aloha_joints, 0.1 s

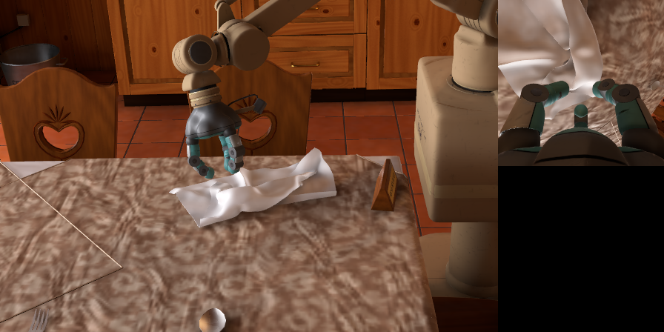R joints -31 61 113 24 91 -46, 606 447 854, -23 34 -91, 25 93 28, 39, tips 0 -30 120, 26 15 119, -26 15 119. Torso joints 12. Camera 424 1849 1603, 8 -88 -47, -100 -7 -5
[-0.538, 1.064, 1.975, 0.421, 1.589, -0.809, 0.29, 0.000, -0.030, 0.120, 0.026, 0.015, 0.119, -0.026, 0.015, 0.119, 0.012]

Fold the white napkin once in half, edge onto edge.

[-0.516, 1.078, 2.020, 0.495, 1.567, -0.679, 0.29, 0.000, -0.030, 0.120, 0.026, 0.015, 0.119, -0.026, 0.015, 0.119, 0.012]
